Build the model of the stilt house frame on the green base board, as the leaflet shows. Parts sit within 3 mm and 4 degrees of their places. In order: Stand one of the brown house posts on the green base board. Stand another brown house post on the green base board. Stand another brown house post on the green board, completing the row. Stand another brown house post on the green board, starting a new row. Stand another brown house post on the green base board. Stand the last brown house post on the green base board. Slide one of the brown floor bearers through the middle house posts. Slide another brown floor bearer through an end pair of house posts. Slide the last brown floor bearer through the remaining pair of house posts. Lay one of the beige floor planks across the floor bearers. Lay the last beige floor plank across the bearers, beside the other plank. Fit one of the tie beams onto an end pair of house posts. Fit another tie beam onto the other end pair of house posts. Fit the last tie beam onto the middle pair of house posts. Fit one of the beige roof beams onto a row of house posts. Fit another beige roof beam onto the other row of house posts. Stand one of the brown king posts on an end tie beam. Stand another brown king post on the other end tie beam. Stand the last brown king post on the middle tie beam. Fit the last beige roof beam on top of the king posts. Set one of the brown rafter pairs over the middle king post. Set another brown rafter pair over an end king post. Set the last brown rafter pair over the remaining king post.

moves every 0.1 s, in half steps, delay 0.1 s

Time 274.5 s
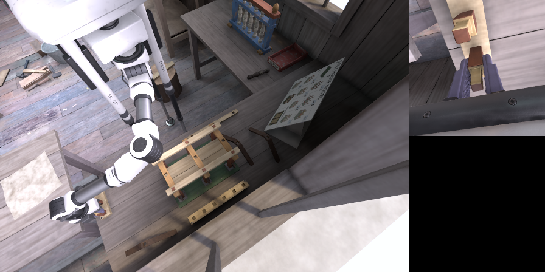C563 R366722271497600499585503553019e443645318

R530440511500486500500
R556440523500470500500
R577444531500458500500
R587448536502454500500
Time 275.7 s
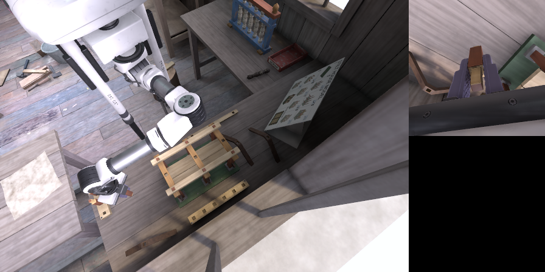C563 R413688289497600498514503599019e486622345

R587450536502454500500
R587450536500452500500
R587450536502452500500
R587448536502452500500
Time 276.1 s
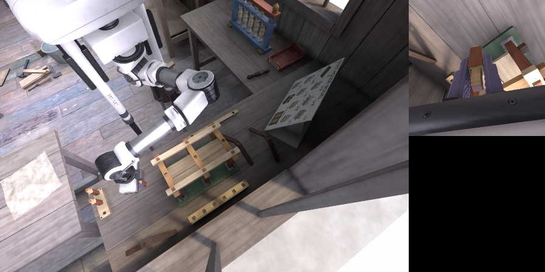C563 R432677297497600498480502598019e497616362

R585452534502454500500
R579458532500458498500
R562478523500468498500e519492554
R540498517500478500500
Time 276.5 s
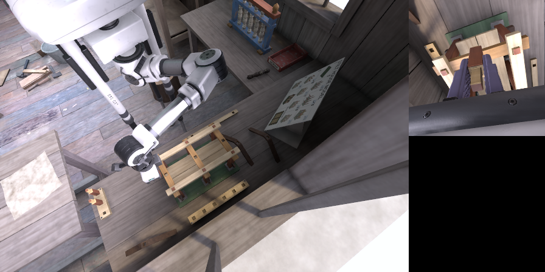C563 R448669303497600497452501588019e502611377

R520506506502488500500
R508504502
hold
hold
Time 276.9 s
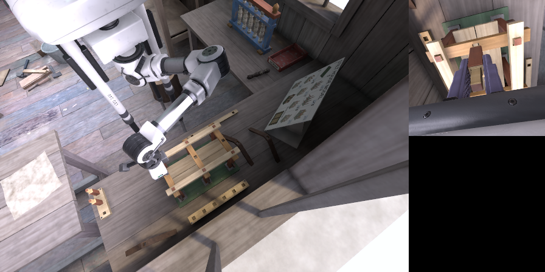C563 R450669304498600498448500585019e503612379

hold
R498504498
R498508498
R500510498
R500510500
